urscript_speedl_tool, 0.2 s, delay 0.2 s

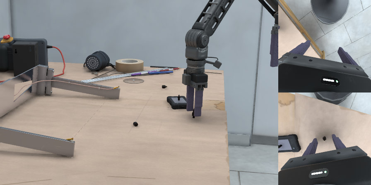R 207 488 1621, 0 100 0, 30 0 -96, 58. L 440 256 1303, 0 100 0, 58 0 -81, 110. Camera 518, 0 25 97, 100 -1 0

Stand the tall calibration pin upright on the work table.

speedl(in_tool([0.000, 0.000, -0.156, 0.00, 0.00, 0.00]), a=5) # right
rq_move(1) # right
speedl(in_tool([0.000, 0.000, 0.000, 0.00, 0.00, 0.00]), a=5) # left
rq_move(0) # left
